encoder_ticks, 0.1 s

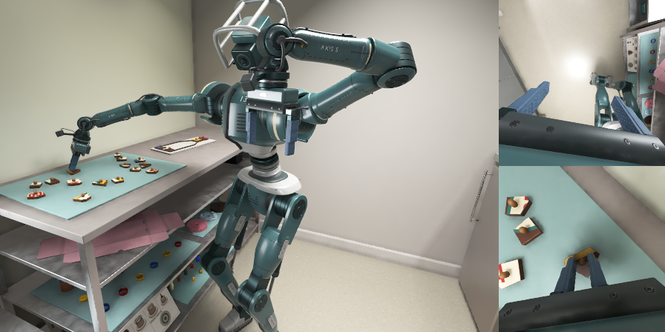R joints 84 60 -107 41 -67 51 -19, 563 -622 895, 40 -4 -92, -11 -99 0, 22. L joints 9 120 11 115 126 -95 27, 318 375 1180, 0 0 -100, 0 -100 0, 110. Torso joints 416. Base. Camera 755 809 1335, -62 -71 -32, -76 65 3
3001,2736,834,2512,1284,2626,1834,22,2150,3415,2176,3353,3480,971,2354,110,416,0,0,2048

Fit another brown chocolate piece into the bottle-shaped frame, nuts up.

3000,2734,836,2507,1287,2627,1833,22,2150,3415,2175,3353,3480,971,2354,110,416,0,0,2048
